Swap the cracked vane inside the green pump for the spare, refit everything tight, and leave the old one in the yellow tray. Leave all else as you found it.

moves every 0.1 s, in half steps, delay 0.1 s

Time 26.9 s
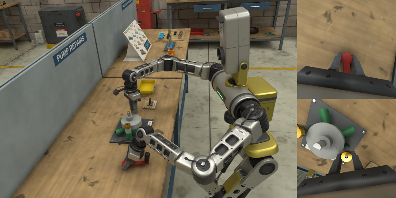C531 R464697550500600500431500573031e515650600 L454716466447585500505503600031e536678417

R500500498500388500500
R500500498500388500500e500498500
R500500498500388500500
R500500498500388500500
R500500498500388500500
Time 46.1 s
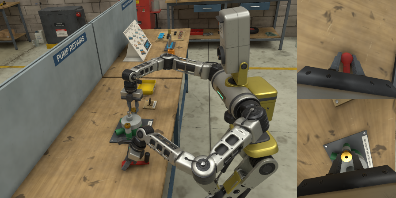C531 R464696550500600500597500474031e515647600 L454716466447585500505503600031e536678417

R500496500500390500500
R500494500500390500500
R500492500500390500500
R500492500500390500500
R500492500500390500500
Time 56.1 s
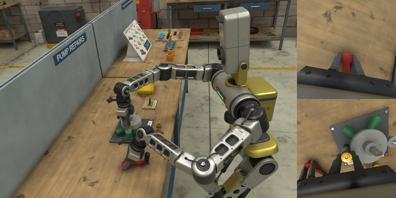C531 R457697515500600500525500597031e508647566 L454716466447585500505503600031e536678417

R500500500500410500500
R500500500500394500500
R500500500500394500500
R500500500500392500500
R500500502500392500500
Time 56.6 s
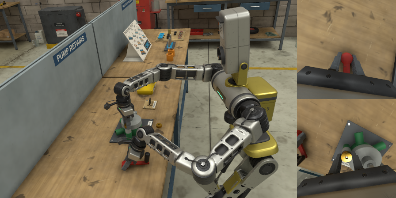C531 R457697515500600500438500578031e508648566 L454716466447585500505503600031e536678417

R500500502500392500500
R500500502500392500500
R498500502500392500500
R498500502500392500500
R498500502500394500500
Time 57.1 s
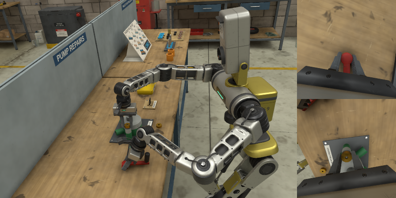C531 R457697515500600500400500499031e508648566 L454716466447585500505503600031e536678417

R498500502500394500500
R498500504500392500500
R496500502500392500500
R496500502500392500500
R496500502500392500500
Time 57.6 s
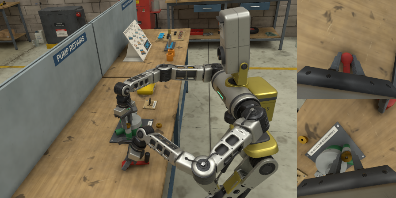C531 R457697515500600500446500416031e508649566 L454716466447585500505503600031e536678417

R496500502500392502500
R496500502500394502500
R496500500500394502500
R496500500500400502510
R496500500500436502508
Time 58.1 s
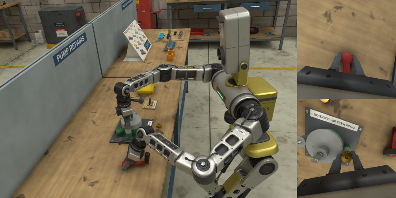C531 R457697516500600500549500413033e508649566 L454716466447585500505503600031e536678417

R496500500500476500500
R498500500500496500500
R500500500500508500500
R500500500500546500500
R500500500500588500500
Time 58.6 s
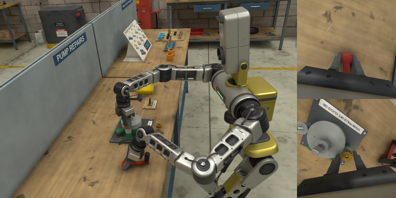C531 R457697516500600500553500415039e508649566 L454716466447585500505503600031e536678417

R500500500500608500500
R500500500500612500500
R500500500500612500500
R500500500500612500500
R500500500500612500500
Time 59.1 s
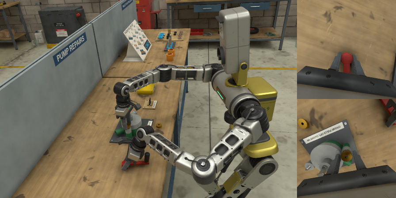C531 R457697515500600500448500414039e508649566 L454716466447585500505503600031e536678417

R500500500500612500500
R500500500500612500500
R500498500500612500500
R500498500500610500500
R500500500500610500500
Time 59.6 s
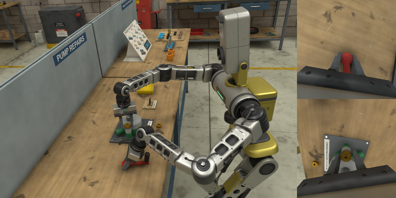C531 R457697515500600500400500491039e508649566 L454716466447585500505503600031e536678417

R500500500500612500500
R500500500500612500500
R500500500500612500500
R500500500500612500500e502490502
R500500500500612500500
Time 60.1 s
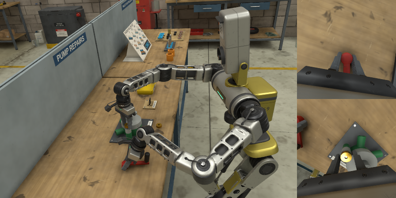C531 R457697516500600500450500587039e508648566 L454716466447585500505503600031e536678417

R500500500500612500500
R500500500500612500500
R500500500500612500500
R500500500500610498500
R500500500500610498500
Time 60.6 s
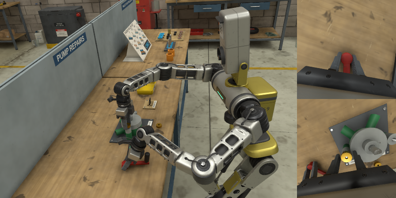C531 R457697516500600500549500587039e508647566 L454716466447585500505503600031e536678417

R500500498500612500500
R500500500500612500500
R500500500500612500500
R500500500500612500500
R500500500500612500500
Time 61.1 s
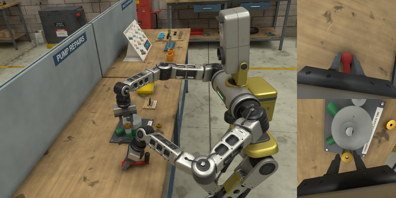C531 R457697515500600500600500501039e508646566 L454716466447585500505503600031e536678417

R500500500500604500500
R500500500500566500500
hold
hold
R500500500500500498461
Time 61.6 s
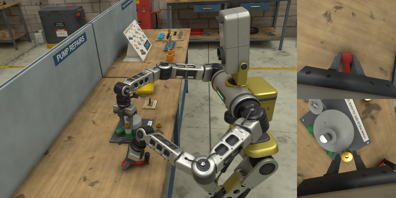C531 R457697515499600500588500453039e508645566 L454716466447585500505503600031e536678417

hold
hold
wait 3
R498500502500454502500
R498500502500408502500
R498500502500390500500
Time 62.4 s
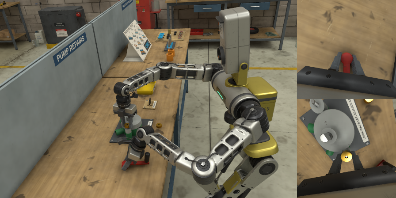C531 R457697515500600500594500465031e508646566 L454716466447585500505503600031e536678417

R498500502500388502500
R498500502500388502500
R498500502500388502500
R498500502500388502500
R496500502500388500500
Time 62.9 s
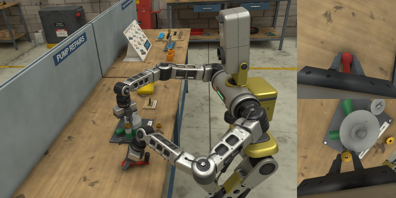C531 R457697515500600500571500570031e508647566 L454716466447585500505503600031e536678417

R496500502500390500500
R496500502498390502500
R496500500498388502500
R496500500500388502500
R496500500498388500500
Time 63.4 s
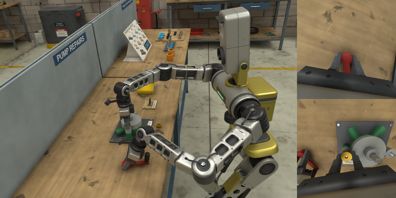C531 R457697515500600500476500597031e508647566 L454716466447585500505503600031e536678417

R496500500498388500500
R496500500498388502500
R496500500498388502500
R496500500498390500500
R498500500498390500500
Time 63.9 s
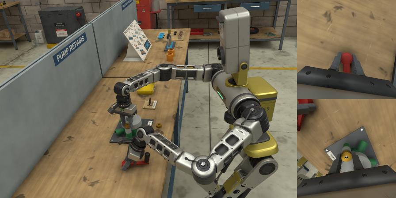C531 R457697515500600500408500538031e508648566 L454716466447585500505503600031e536678417

R498500500498388500500
R498500500500388500500
R498500500500388500500
R498500500500388500500
R498500500500388500500
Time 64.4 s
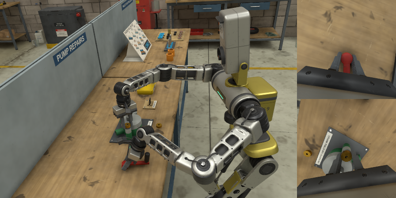C531 R457697515500600500420500440031e508648566 L454716466447585500505503600031e536678417

R498500500500388500500
R498500500500388500500
R498500500500388500500
R498500500500388500500
R498500500500396500510
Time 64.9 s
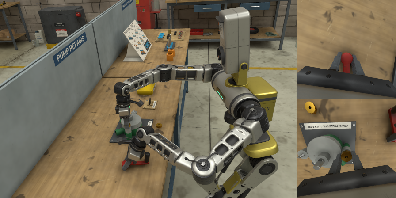C531 R457697515500600500511500401031e508649566 L454716466447585500505503600031e536678417

R498500500500434500508
hold
hold
R502500500500508500500
R500500500500546500500
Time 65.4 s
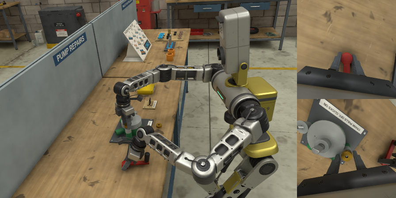C531 R457697515500600500557500418039e508649566 L454716466447585500505503600031e536678417

R500500500500588500500
R500500500500608500500
R500500500500612500500
R500500500500612500500
R500500500500612500500
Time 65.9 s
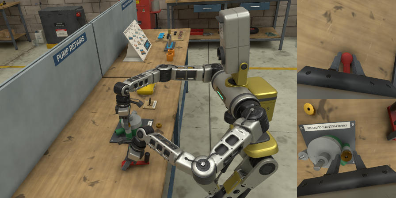C531 R457697515500600500486500401039e508649566 L454716466447585500505503600031e536678417

R500500500500612500500
R500500500500610500500
R500500500500610500500
R500500500500612500500
R500500500500612500500
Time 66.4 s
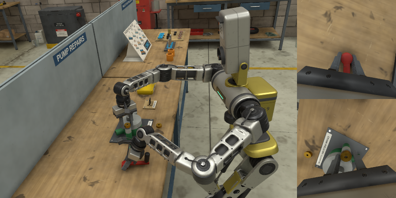C531 R457697515500600500404500471039e508649566 L454716466447585500505503600031e536678417

R500500500500612500500
R500498500500612500500
R500498500500612500500e502490502
R500500500500612500500
R500500500500612500500
